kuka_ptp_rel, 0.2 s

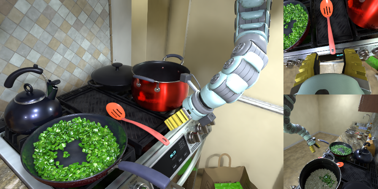R joints -109 -11 -8 26 -52 -27 116, 344 80 1057, 63 3 -77, -1 -100 -4, 57. Torso joints 1008. Camera 102 577 1424, 54 -70 -47, -78 -62 3

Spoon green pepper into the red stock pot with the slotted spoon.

END
